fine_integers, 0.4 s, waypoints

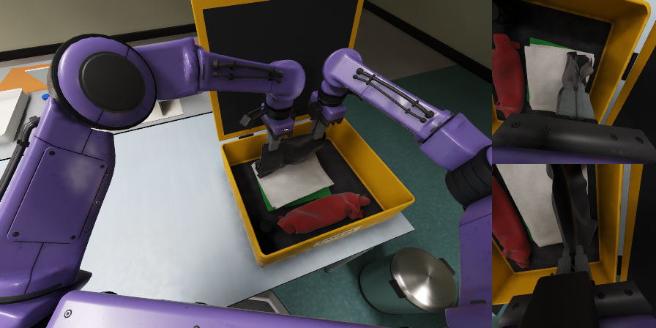R 605 -161 160, -1 1 -100, 90 44 0, 9. L 542 -28 163, 0 1 -100, 90 44 0, 5. Base. Head 6 54. Camera 123 7 646, 58 6 -81, 10 -100 0
60544,-16121,16007,-16594,-26568,-3,883,54200,-2801,16295,-16600,-26611,-54,465,0,0,0,997,9502

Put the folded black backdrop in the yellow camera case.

54989,-18766,9155,-16575,-26546,-3,574,48635,-5467,9474,-16576,-26632,-52,0,-1,0,-4,997,9512
